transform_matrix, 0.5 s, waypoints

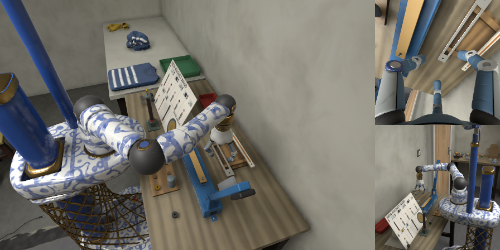R 512 -155 917, 1 0 -100, 100 0 1, 76, tips 0 -34 147, 45 26 147, -45 26 146. Base. Camera 222 -684 1642, 20 69 -69, 95 -30 -2
matrix: 0.003 1.000 0.006 0.512 1.000 -0.003 -0.004 -0.155 -0.004 0.006 -1.000 0.917; gripper: 0.076; thumb: 0.000 -0.034 0.147; index: 0.045 0.026 0.147; middle: -0.045 0.026 0.146
base: 0.000 0.000 0.000

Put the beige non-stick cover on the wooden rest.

matrix: 0.003 1.000 0.009 0.511 1.000 -0.003 -0.006 -0.153 -0.006 0.009 -1.000 0.918
base: -0.047 0.066 -0.002
